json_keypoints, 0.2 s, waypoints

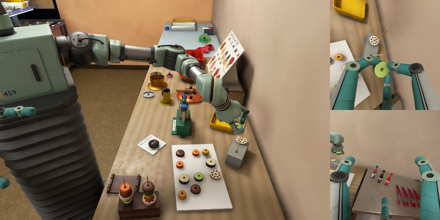R 500 -5 506, 63 77 -7, 76 -63 -14, 142, tips 0 -82 147, 71 41 147, -71 41 147. L 452 684 238, 8 61 -79, 17 77 61, 27, tips 0 14 141, 25 -8 145, -23 -6 145. Base. Camera 886 129 764, -73 38 -57, 47 88 -2
{"right": {"points": [424.6, -98.3, 514.6, 438.2, 45.9, 516.9, 561.9, -56.5, 494.8], "thumb": [0.0, -81.8, 146.7], "index": [70.7, 40.8, 146.7], "middle": [-70.7, 40.8, 146.7]}, "left": {"points": [442.5, 611.3, 333.1, 456.5, 702.3, 252.7, 448.4, 666.4, 224.1], "thumb": [0.0, 14.1, 141.3], "index": [24.7, -8.1, 145.1], "middle": [-23.2, -5.5, 144.9]}, "base": [0.0, 0.0, 0.000]}

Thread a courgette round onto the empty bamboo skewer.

{"right": {"points": [424.6, -98.1, 514.4, 438.1, 46.0, 517.0, 561.8, -56.3, 494.7]}, "left": {"points": [440.5, 632.4, 332.1, 453.2, 717.4, 246.9, 447.8, 693.4, 227.9], "index": [7.5, -4.6, 138.7], "middle": [-6.7, -3.2, 138.6]}, "base": [0.0, 0.2, 0.000]}
